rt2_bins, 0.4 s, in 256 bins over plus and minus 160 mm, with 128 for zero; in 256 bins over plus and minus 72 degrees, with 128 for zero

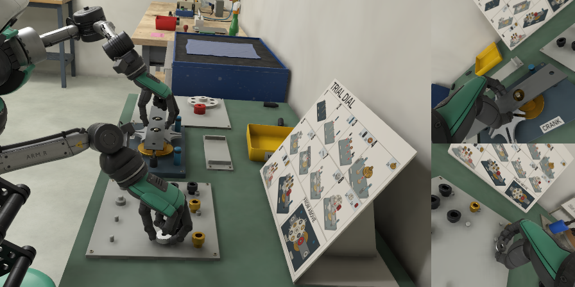R 578 -383 17, 0 1 -100, 100 -9 0, 22, tips 15 28 124, 23 66 125, 7 65 125, -10 43 56, -22 41 51. L 547 43 75, 0 0 -100, -100 3 0, 40, tips 16 -19 124, 25 -74 126, 7 -74 125, -10 -43 56, -22 -42 51. Base. Camera 576 -1062 505, 11 91 -40, 99 -8 9

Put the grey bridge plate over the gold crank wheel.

0 128 128 128 128 128 128 237 128 128 128 128 128 128 128 128 128 128 128 128 128 128 128 128 128 121 127 128 128 188 128 128 128 128 128 128 128 128 128 128 128 128 128 128 128 128 128 128
